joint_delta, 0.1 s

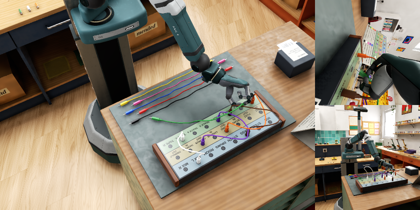R joints -33 55 95 -40 -61, 674 372 102, 83 -9 -55, 21 97 16, 1, tips 19 34 107, 19 55 109, 7 45 63. Torso joints 706. Base. Camera 1245 -135 1147, -56 16 -81, 38 92 -7

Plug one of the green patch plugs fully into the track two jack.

R500501498504489499t500502498i501494496m500500500 B500500500
